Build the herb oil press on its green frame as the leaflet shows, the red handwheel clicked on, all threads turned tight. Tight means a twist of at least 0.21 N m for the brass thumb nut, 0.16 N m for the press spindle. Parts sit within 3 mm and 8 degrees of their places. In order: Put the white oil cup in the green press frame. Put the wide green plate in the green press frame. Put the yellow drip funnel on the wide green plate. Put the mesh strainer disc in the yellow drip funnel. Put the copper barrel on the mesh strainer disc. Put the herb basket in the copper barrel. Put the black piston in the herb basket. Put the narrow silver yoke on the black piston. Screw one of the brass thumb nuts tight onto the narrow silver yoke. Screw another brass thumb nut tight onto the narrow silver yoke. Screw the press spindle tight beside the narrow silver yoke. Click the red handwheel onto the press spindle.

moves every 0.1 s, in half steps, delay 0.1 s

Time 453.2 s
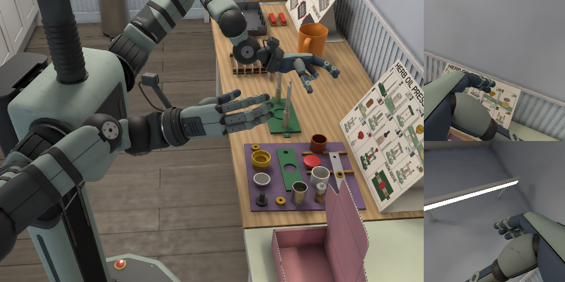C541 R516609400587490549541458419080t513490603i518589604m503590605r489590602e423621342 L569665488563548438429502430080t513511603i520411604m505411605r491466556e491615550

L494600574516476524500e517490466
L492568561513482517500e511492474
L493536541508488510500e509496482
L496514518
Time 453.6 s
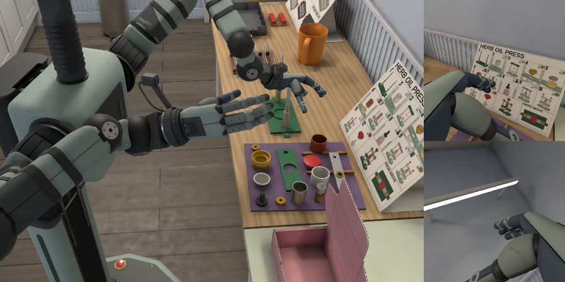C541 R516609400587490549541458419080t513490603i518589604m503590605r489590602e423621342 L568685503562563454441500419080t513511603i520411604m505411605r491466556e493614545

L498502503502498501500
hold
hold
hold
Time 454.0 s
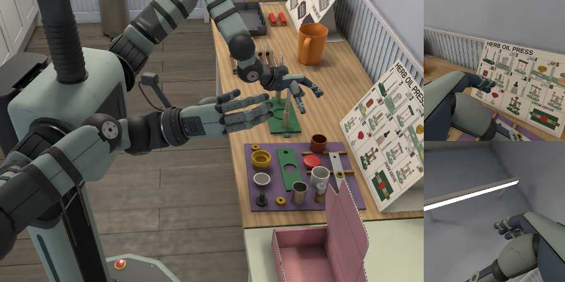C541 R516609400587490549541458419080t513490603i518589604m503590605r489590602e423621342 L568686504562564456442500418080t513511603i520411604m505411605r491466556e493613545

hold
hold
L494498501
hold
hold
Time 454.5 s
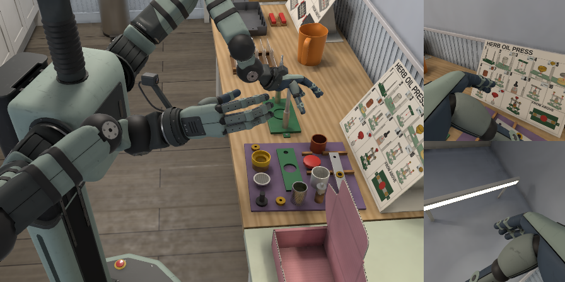C541 R516609400587490549541458419080t513490603i518589604m503590605r489590602e423621342 L567686504562564456442500418080t513511603i520411604m505411605r491466556e493613545

hold
L500516500
L501540498
L502566497
L503586495t500498501i500504501m500502500
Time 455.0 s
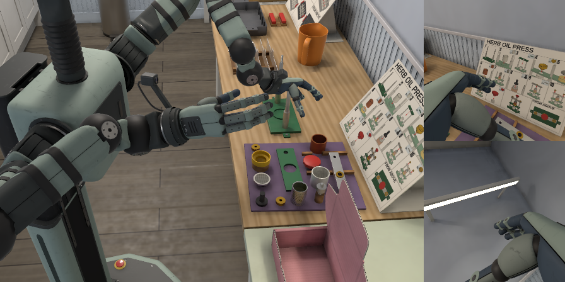C541 R516609400587490549541458419080t513490603i518589604m503590605r489590602e423621342 L568692503562564456442500418080t513511603i520411604m505411605r491466556e497617543

L502598497t500495501i500508501m500505500
L499602497
L498604499t500496501i500505500m500505500
L499604497t500495500m500505500
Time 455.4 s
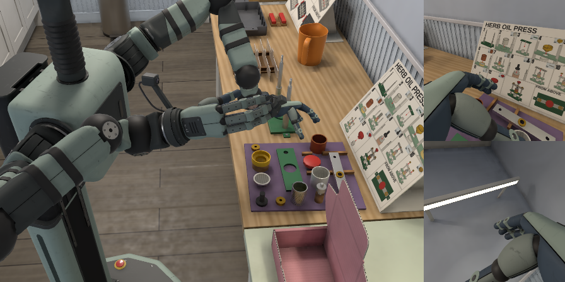C541 R516609400587490549541458419080t513490603i518589604m503590605r489590602e423621342 L569713503562565456442500418076t513506604i520419605m505415605r491466556e507630537

L502600497t500494501i500502500m500502500r500500499
L505592496t500480501i500509501m500508500r500500498
L510566492t500499500i500499500m500502500r501500500
L514540490t500503499
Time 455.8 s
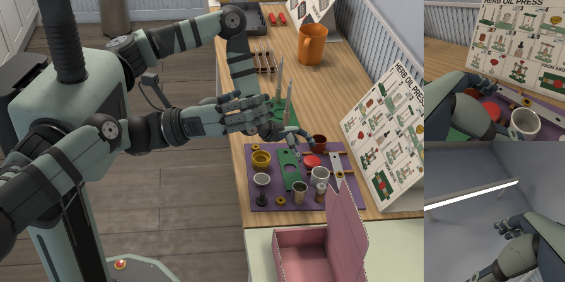C541 R516609400587490549541458419080t513490603i518589604m503590605r489590602e423621342 L570734502562565456442500418059t513494606i520424606m505421605r491466555e512643529

L507516493i500495499m500498500r500500501
L499504497
hold
hold
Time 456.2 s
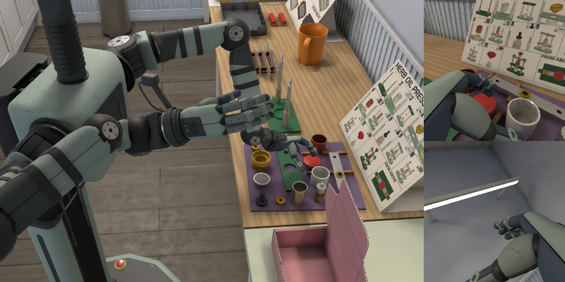C541 R516609400587490549541458419080t513490603i518589604m503590605r489590602e423621342 L571738500562564456442500418068t513501604i520420605m505420605r492466556e513646528

L511510493
L524522484
L527528479
L526528481
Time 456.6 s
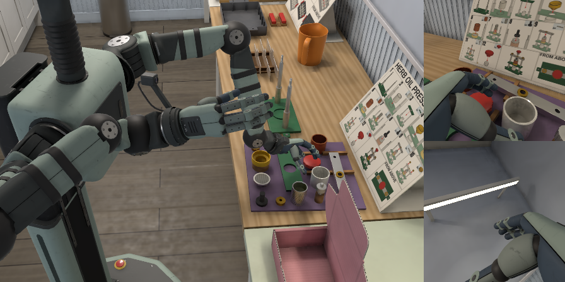C541 R516609400587490549541458419080t513490603i518589604m503590605r489590602e423621342 L575741498562564456442500418068t513501604i520420605m505420605r492466556e514650524

L522524483
L518520486500502500500
L510510492
hold
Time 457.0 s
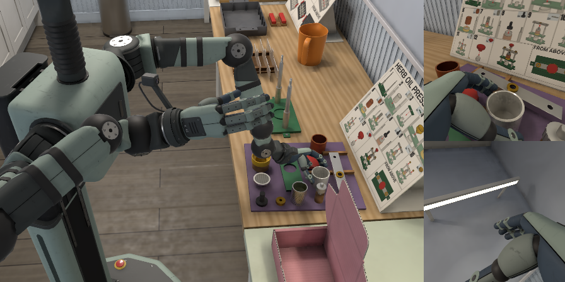C541 R516609400587490549541458419080t513490603i518589604m503590605r489590602e423621342 L580747494562565455442500419068t513501604i520420605m505420605r492466556e515655519

L499498502
Lt500498500i500503500m500502500
Lt500494500i500506500m500505500
Li500506500
Lt500495500i500506500m500505500
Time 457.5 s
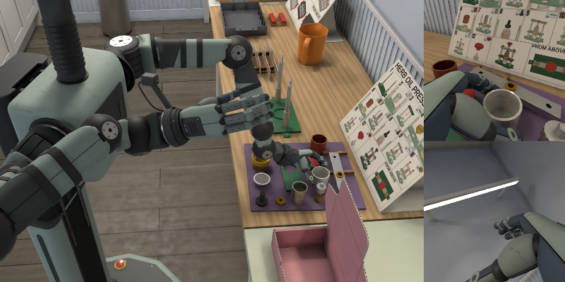C541 R516609400587490549541458419080t513490603i518589604m503590605r489590602e423621342 L580747494562565455442500419060t513497604i520425605m505424605r492466556e515655519

Lt500495500i500506500m500505500
Lt500495500i500506500m500505500
Lt500495500i500506500m500505500
Lt499500500i500501500m500505500
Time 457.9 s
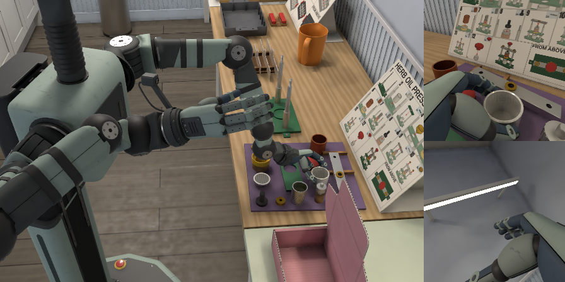C541 R516609400587490549541458419080t513490603i518589604m503590605r489590602e423621342 L580747494562565455442500419050t513493604i520430605m505430605r492466556e515655519

Lm500505500
Lt500494500i500503500m500502500
Lt501484499i500507500m500504499r500500498
Lt502475497i499511499m500508498
Lt502475496i499512499m500510497r500500497
Lt502476496i499513498m500512497
Li499514498r500500498
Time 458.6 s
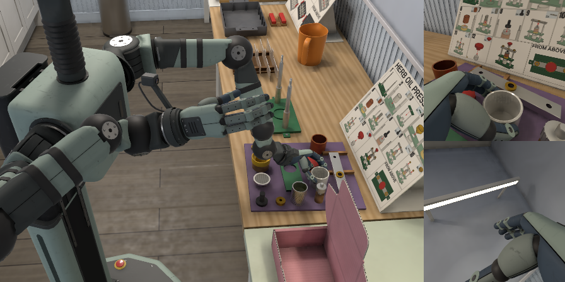C541 R516609400587490549541458419080t513490603i518589604m503590605r489590602e423621342 L580747494562565455442500419047t513491605i520431605m505431605r492466553e515655519

Lr500500498
Lt502476496r500500498
L497496501
L499480502r500500498
L496464507500498500500
L486456527500494500500
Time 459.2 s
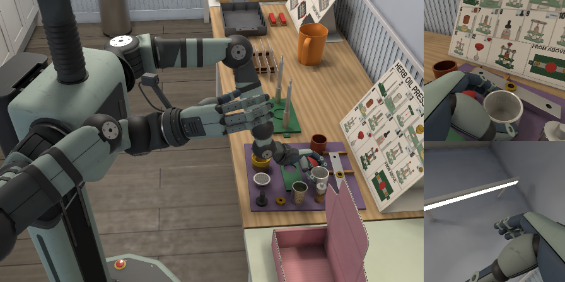C541 R516609400587490549541458419080t513490603i518589604m503590605r489590602e423621342 L580744494562565455442500419047t513491605i520431605m505431605r492466550e515652521

L475456548500490500500r500499498
L461460570500484500500
L451468582500482500500
L447478589500482500500
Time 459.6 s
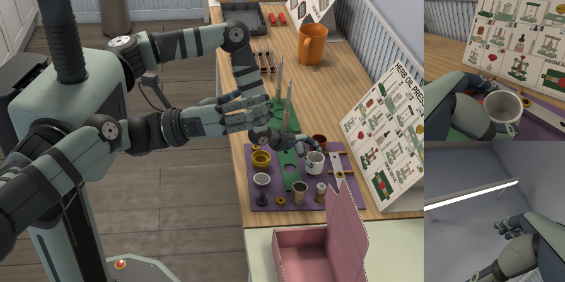C541 R516609400587490549541458419080t513490603i518589604m503590605r489590602e423622342 L574736506566565461449500414047t513491605i520431605m505431605r492465548e512645533

L446488591500480500500r500499499
L446494591500480500500
L446498591501482498500
L449500593501482498500
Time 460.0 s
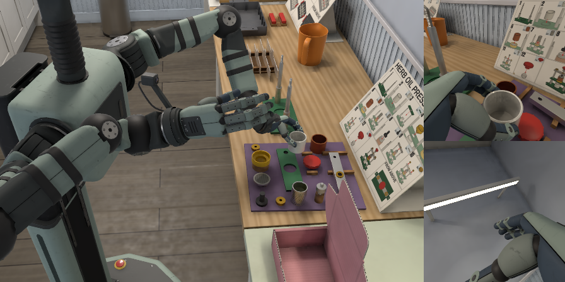C541 R516609400587490549541458419080t513490603i518589604m503590605r489590602e423622342 L562733526570565471462500407047t513491605i520431605m505432605r492464547e505643547

L452504592500480500500
L457506596500480500500
L465508598500482500500
L472510601500482500500
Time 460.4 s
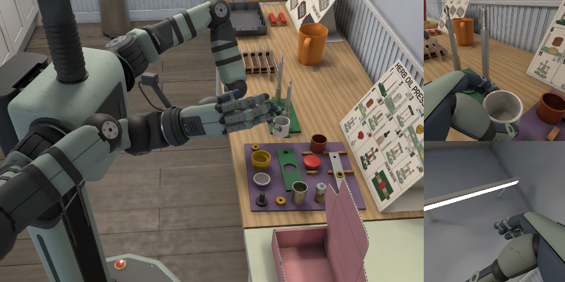C541 R516609400587490549541458419080t513490603i518589604m503590605r489590602e423622342 L553735547574565482476500403047t513491605i520431605m505432605r492464547e499641556

L484510601500480500500
L506510600500480500500e496504507
L523510595501480498500
L537508580500482500500
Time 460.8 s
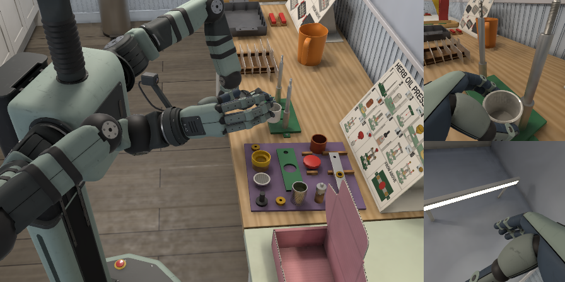C541 R516609400587490549541458419080t513490603i518589604m503590605r489590602e423622342 L552737569576565492490500401047t513491605i520431605m505432605r492464547e497641558

L542508561500484500500
L531512538
L513518517502496501500
L502510504
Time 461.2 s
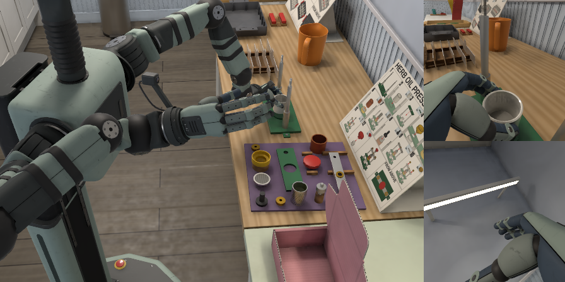C541 R516609400587490549541458419080t513490603i518589604m503590605r489590602e423621342 L560741581576565499499500400047t513491605i520431605m505432605r492464547e498646558

L498502499
hold
hold
hold
hold
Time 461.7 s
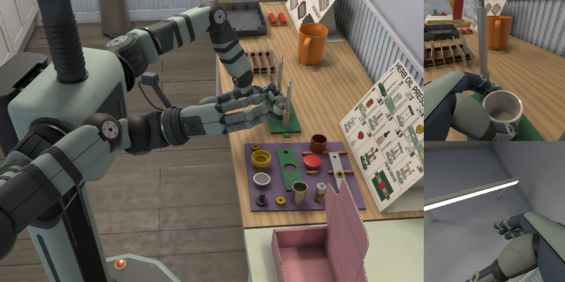C541 R516609400587490549541458419080t513490603i518589604m503590605r489590602e423621342 L560742581576565500499501400047t513491605i520431605m505432605r492464547e498647558

L498496499
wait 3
L498500499498500499500
L500502500
L500506500497500501500
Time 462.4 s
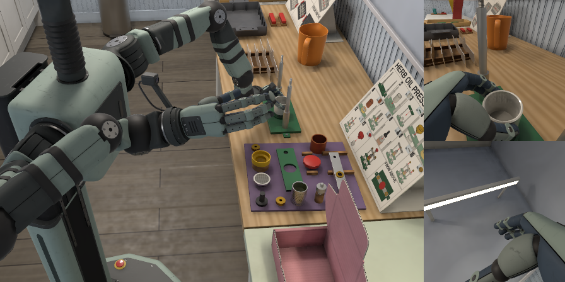C541 R516609400587490549541458419080t513490603i518589604m503590605r489590602e423621342 L560742581576565499499500400047t513491605i520431605m505432605r492464547e498647558

L500508500
L498508499
L498506499
L498506499
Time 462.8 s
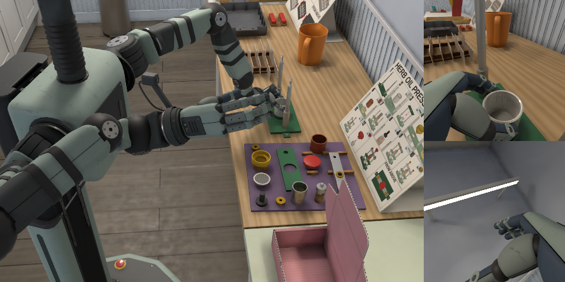C541 R516609400587490549541458419080t513490603i518589604m503590605r489590602e423621342 L561744581576565499499499400047t513491605i520431605m505432605r492464547e499649557

L497508501
hold
L498500499
Lt503475495m500511498
hold
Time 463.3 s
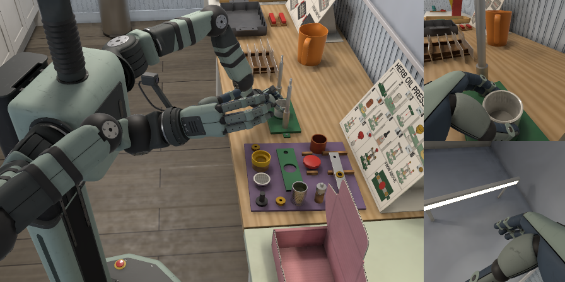C541 R516609400587490549541458419080t513490603i518589604m503590605r489590602e423621342 L561746581576565499499499400047t513491605i520431605m505432605r492464547e500650557

hold
Lt501488499i499507500m500506499
Lt499500500i500501500m500501500
Lt499501500i500499500m500499500
